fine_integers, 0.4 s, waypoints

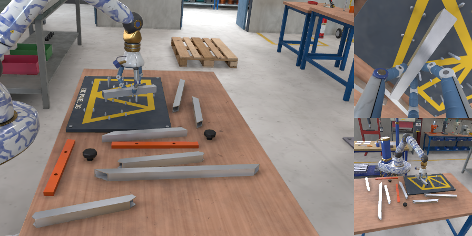R 529 -192 101, 0 0 -100, 48 88 1, 33, tips 0 -22 148, 22 14 148, -21 14 148. Base. Camera -504 -1075 604, 76 49 -42, 56 -82 6
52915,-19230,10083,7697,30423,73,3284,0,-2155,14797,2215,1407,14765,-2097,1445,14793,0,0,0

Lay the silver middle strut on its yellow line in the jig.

60873,-7926,9135,12728,28653,106,1805,0,26,13724,603,-185,13892,-564,-127,13916,7,3,4
